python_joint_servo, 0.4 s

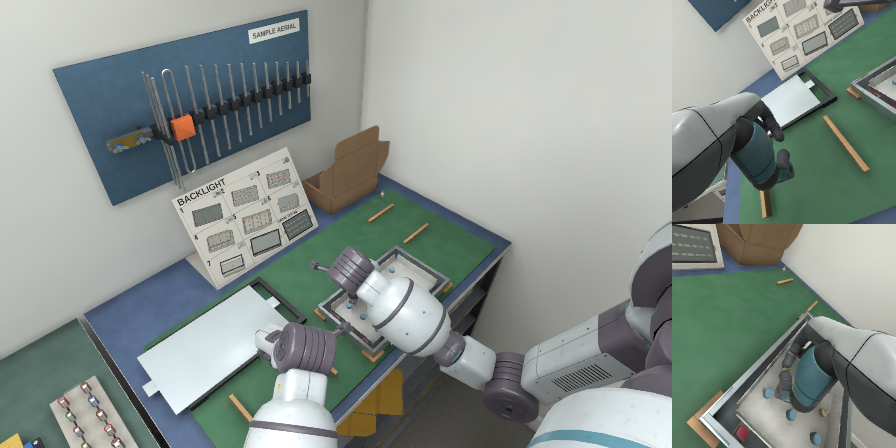R joints 28 -5 -18 102 -41 -115 74, 622 -134 881, 0 1 -100, 26 -97 -1, 0, tips 25 44 133, 27 71 136, 9 56 78. L joints 33 43 -35 126 23 -86 48, 575 184 949, 0 0 -100, -100 1 0, 6, tips 24 -39 133, 26 -77 135, 8 -54 93. Torso joints 551. Base. Camera 162 448 1783, 52 -54 -65, -71 -70 1
right.servo_j([0.487, -0.092, -0.308, 1.775, -0.714, -2.009, 1.290])
right.gripper.move(0.000)
right.move_thumb(0.025, 0.044, 0.133)
right.move_index(0.027, 0.071, 0.136)
right.move_middle(0.009, 0.056, 0.078)
left.servo_j([0.570, 0.751, -0.609, 2.204, 0.405, -1.505, 0.832])
left.gripper.move(0.006)
left.move_thumb(0.024, -0.039, 0.133)
left.move_index(0.026, -0.077, 0.135)
left.move_middle(0.008, -0.054, 0.093)
torso.move(0.551)
base.move(0.000, 0.000, 0.000)

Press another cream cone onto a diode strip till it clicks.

right.servo_j([0.489, -0.076, -0.321, 1.768, -0.692, -2.010, 1.312])
right.move_thumb(0.026, 0.048, 0.131)
right.move_index(0.028, 0.066, 0.134)
left.servo_j([0.572, 0.750, -0.609, 2.206, 0.405, -1.506, 0.832])
left.gripper.move(0.007)
left.move_thumb(0.025, -0.039, 0.133)
